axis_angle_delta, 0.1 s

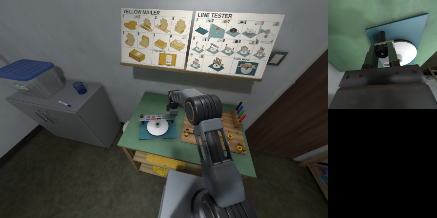R 554 238 110, 1 0 -100, -98 -22 0, 26. Base. Camera 17 184 773, 65 15 -74, 22 -98 0

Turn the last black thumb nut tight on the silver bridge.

position: -0.1 0.0 -0.1; rotation: 0.00 0.10 -0.99 0.6; gripper: 3.9
base: 0.0 0.0 0.0
